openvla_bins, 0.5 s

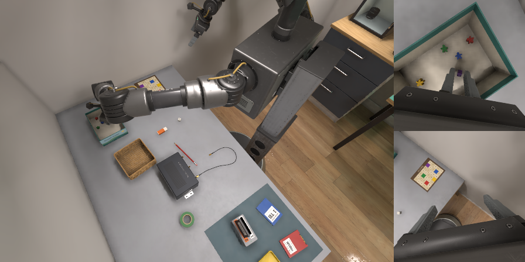R -27 -519 1101, -48 32 81, 11 -90 42, 110. L -478 -56 1097, -34 41 85, 19 -85 49, 22. Base. Camera 969, 4 -50 -87

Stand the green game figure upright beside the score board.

128 128 128 128 128 128 255 116 115 91 128 105 84 50 128 128 128
